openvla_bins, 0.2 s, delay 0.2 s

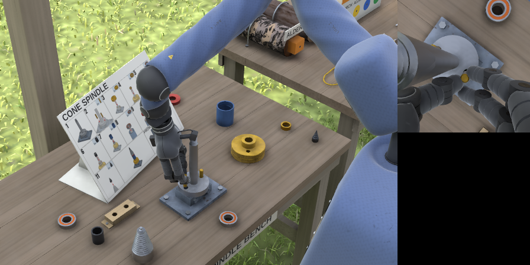R -49 120 1752, 25 73 64, -16 68 -72, 0, tips 0 -12 175, 15 13 178, -15 3 175. Base. Camera 1297, 1 -78 -62

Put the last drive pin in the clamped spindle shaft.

128 133 133 128 128 128 0 128 128 128 128 128 128 128 128 128 128 128 128
